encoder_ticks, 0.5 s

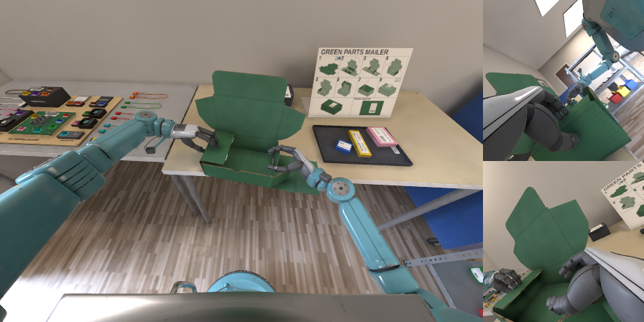R joints 9 21 -11 103 85 -33 14, 509 -105 881, 15 96 -22, 99 -13 10, 48, tips 17 16 124, 21 78 125, 6 80 125. L joints 70 26 -66 41 144 -81 -102, 560 119 882, -6 -64 -77, 8 77 -64, 39, tips 15 -20 125, 21 -74 125, 4 -74 125. Torso joints 270. Base. Head 0 52. Camera 157 0 1318, 62 0 -79, 0 -100 0
2153,2288,1924,3220,3009,1673,2210,48,17,16,124,21,78,125,6,80,125,2843,2348,1295,2514,3685,1127,891,39,15,-20,125,21,-74,125,4,-74,125,270,0,0,2048,2049,2638

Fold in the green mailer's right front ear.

2161,2289,1926,3197,3042,1655,2187,34,16,25,123,21,74,125,4,73,124,2862,2371,1263,2596,3629,1193,951,38,15,-21,124,21,-74,125,4,-74,125,269,0,0,2048,2049,2638
